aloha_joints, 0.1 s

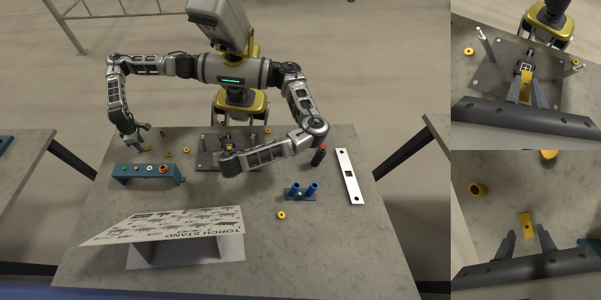R joints 117 80 -121 113 -87 85 -85, 370 -381 38, -1 0 -100, 90 43 0, 44. L joints 93 23 -92 80 -43 100 -101, 367 44 115, -67 -22 -71, -32 95 0, 21. Torso joints 348. Base. Camera 781 183 800, -51 -19 -84, -24 97 -7
[1.624, 0.405, -1.614, 1.398, -0.756, 1.739, -1.767, 0.19, 2.042, 1.399, -2.106, 1.967, -1.523, 1.480, -1.475, 0.40, 0.348, 0.000, 0.000, 0.000]

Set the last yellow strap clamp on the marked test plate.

[1.600, 0.350, -1.619, 1.410, -0.785, 1.756, -1.816, 0.10, 2.042, 1.399, -2.106, 1.967, -1.522, 1.480, -1.474, 0.40, 0.348, 0.000, 0.000, 0.000]
